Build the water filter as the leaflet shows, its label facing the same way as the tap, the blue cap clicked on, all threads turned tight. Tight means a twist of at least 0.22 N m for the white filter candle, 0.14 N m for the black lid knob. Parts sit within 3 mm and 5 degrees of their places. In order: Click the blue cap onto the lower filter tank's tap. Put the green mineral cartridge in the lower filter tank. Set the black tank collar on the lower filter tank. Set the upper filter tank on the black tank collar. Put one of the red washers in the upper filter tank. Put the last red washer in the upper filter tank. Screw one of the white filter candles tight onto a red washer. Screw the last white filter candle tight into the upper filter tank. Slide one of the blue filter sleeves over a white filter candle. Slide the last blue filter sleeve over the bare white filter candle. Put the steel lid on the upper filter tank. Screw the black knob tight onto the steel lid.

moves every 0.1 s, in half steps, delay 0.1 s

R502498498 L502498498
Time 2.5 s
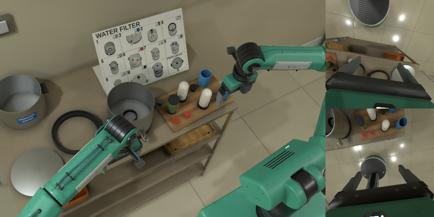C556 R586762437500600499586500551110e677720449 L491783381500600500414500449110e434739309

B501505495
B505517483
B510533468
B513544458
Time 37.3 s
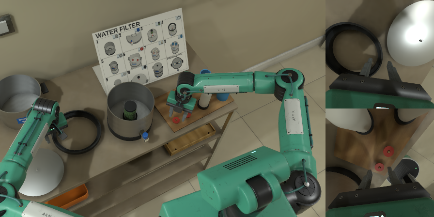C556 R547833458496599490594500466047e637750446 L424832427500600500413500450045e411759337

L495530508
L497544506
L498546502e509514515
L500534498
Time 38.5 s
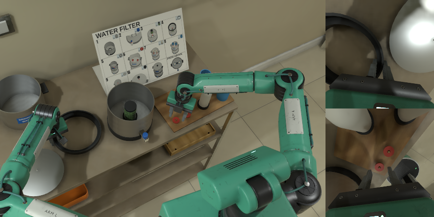C556 R547833458496599490594500466047e636749446 L422843429500600500413500450017e413763339

hold
hold
hold
L502474498
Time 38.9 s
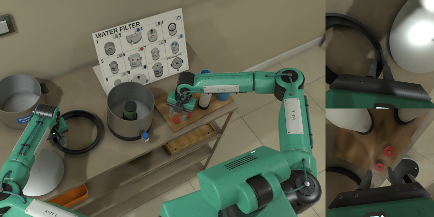C556 R547833458496599490594500466047e636749446 L423843429500600500413500450017e413763339

L502446498
L502416500
L504400498
L506388499e496456500
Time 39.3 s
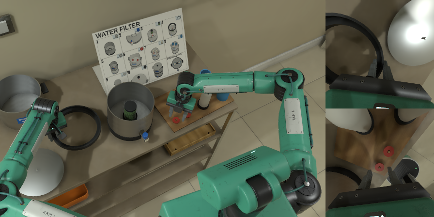C556 R547833458496599490594500466047e637749446 L423834429500600500413500450017e412760338

L508388497
L514390497
L524394500
L546408507
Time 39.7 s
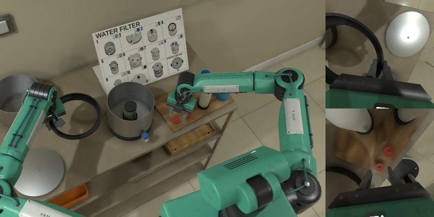C556 R547833458496599490594500466047e637749446 L425808429500600500413500450017e411751336

L569430513e513470529
L590454519500500498500
L602472525
L608486529
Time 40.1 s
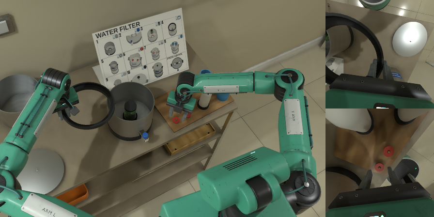C556 R547833458496599490594500466047e637750446 L440795432501600500413501450017e413745342

L605498531
L605506531502500498500e536504564
L600512528e534502556
L580514522502500496500e530504545
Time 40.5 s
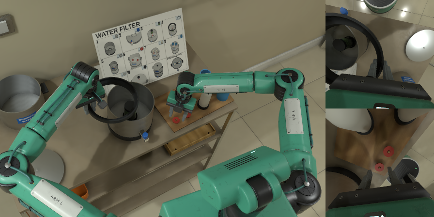C556 R547833458496599490594500466047e637750446 L462795439501600501414501450017e419745354

L557514514
L527506507
hold
L500496498
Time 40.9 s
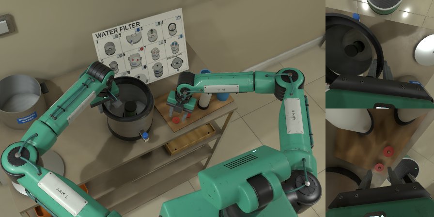C556 R547833458496599490594500466047e636749446 L472798442502600501413502450017e424745362

hold
L502498498
hold
L508502503
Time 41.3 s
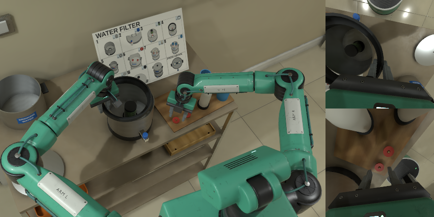C556 R547833458496599490594500466047e637749446 L472798442502600501414502450017e424745362

L519510512500500502500
L526516519
L524516517500500502500
L517516512
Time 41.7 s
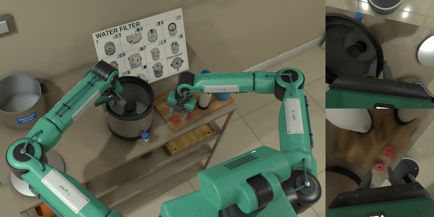C556 R547833458496599490594500466047e637749446 L475801446501600500414501450017e426746365

L508514505500500500500
L502514498
L500516496
L500512498
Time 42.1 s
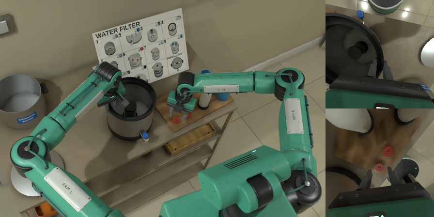C556 R547833458496599490594500466047e637749446 L477804447500600500414500450017e428748367

L502504498
hold
hold
hold
